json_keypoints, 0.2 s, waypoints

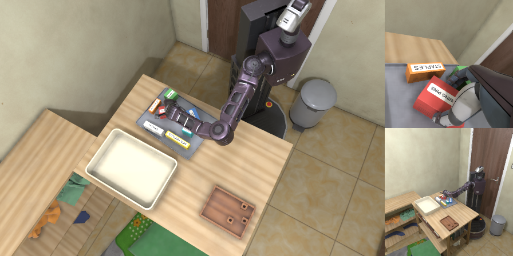R -57 -561 841, -9 -19 -98, -96 28 4, 51, tips 13 8 105, 20 71 105, 5 71 105, -8 33 55, -18 33 49. Base. Camera 622 -609 2148, -37 9 -92, 40 92 -7
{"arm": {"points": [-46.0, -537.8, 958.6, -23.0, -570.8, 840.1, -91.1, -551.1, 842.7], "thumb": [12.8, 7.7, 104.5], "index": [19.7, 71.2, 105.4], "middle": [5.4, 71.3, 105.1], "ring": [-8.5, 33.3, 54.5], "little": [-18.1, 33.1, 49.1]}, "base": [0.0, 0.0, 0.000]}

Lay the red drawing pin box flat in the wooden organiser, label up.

{"arm": {"points": [-44.3, -535.9, 992.5, -29.7, -568.1, 874.7, -82.1, -553.0, 876.6], "thumb": [13.8, 24.3, 103.5], "index": [19.0, 62.0, 104.5], "middle": [5.5, 62.2, 104.1], "ring": [-8.5, 33.3, 51.5], "little": [-17.0, 33.1, 46.4]}, "base": [0.0, 0.0, 0.001]}
